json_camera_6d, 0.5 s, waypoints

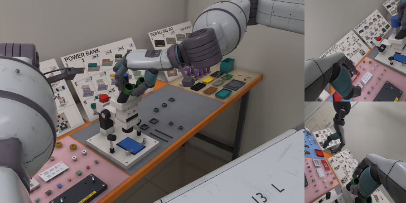R -69 -42 780, -40 58 71, -88 -47 -11, 24, tips 21 36 153, 30 79 154, 6 81 154. L -289 78 680, 2 88 47, 49 40 -78, 42, tips 21 -27 153, 30 -89 155, 6 -89 154. Base. Camera 608, -2 -88 -47
{"right": {"position": [-0.069, -0.042, 0.780], "rotation": [-0.266, 0.665, -0.698, -0.878, -0.465, -0.108], "gripper": 0.024, "thumb": [0.021, 0.036, 0.153], "index": [0.030, 0.079, 0.154], "middle": [0.006, 0.081, 0.154]}, "left": {"position": [-0.289, 0.078, 0.680], "rotation": [0.873, -0.241, 0.423, 0.487, 0.402, -0.775], "gripper": 0.042, "thumb": [0.021, -0.027, 0.153], "index": [0.030, -0.089, 0.155], "middle": [0.006, -0.089, 0.154]}, "base": [0.000, 0.000, 0.000]}

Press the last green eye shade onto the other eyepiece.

{"right": {"position": [-0.073, -0.034, 0.789], "rotation": [-0.267, 0.665, -0.698, -0.880, -0.464, -0.105], "gripper": 0.009, "thumb": [0.023, 0.059, 0.146], "index": [0.030, 0.065, 0.150], "middle": [0.006, 0.071, 0.151]}, "left": {"position": [-0.290, 0.078, 0.682], "rotation": [0.873, -0.242, 0.423, 0.487, 0.401, -0.776], "gripper": 0.042, "thumb": [0.021, -0.027, 0.153], "index": [0.030, -0.089, 0.155], "middle": [0.006, -0.089, 0.154]}, "base": [0.000, 0.000, 0.000]}
